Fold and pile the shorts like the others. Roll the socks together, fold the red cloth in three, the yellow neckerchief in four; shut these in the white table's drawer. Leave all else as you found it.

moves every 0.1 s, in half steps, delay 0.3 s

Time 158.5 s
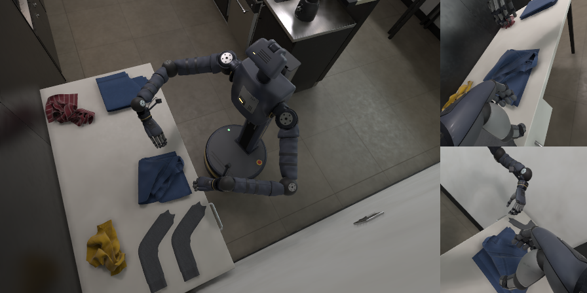C564 R458822409513598484561479423070t515504625i521589625m504589626r487590622l472592608e466791504 L521840350500600500596500471050t515486624i521420625m504420625r487420622l473418609e622799341

hold
R500500500502506501500t500501500r500499500 L493500500i500501500r500501500
R498500499503512500500t500502500i500499500m500499500r500498500l500498501 L483500499t500499500r500502500l499501500
R498502499504518501500t500506500i500497500m500498499 L473500499t500494500i500503500m500502500
R497506498506522502500t500502500m500497500r500497500l500497501 L463500499t500498500i500502500m500503500r500502500l500502500
R497506498508528503500t500508500i500496500 L456502499t500492499i500505500
R498508496510532503500t501518499i500490500m500494500r500497500l500497500 L450502497500498500500t500499500i500502500m500502500r500502500l500502500
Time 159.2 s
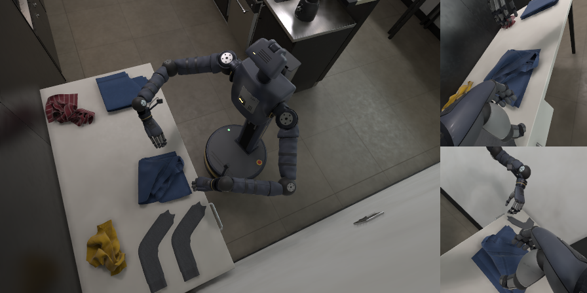C564 R458823409511598485555481418066t515507625i521588625m504588625r487588622l472590609e466791506 L517840350500600500596500471048t515484624i521422625m504421625r487421622l472419609e618799341

R499510494510534503500t500504500i500498500m500498500l500499500 L450502497t500495500i500503500
R498514493508536503500t501511498i500492499m500493499r500497500l500498499 L451504498t500502500i500499500r500503500l500503500
R499516494508534503500t499492500i500502500m500499500l499501499 L454504497499498502500t500501500i500501500m500502500r500502500l500502500
R502516494509532502500t500495500i500499500m500498500r500496500l499500498 L457504497t500501500i500501500m500503500r500503500l500503500
R502516494509532502500i500502500l499500499 L460506497500496500500t500495500i500503500m500501500
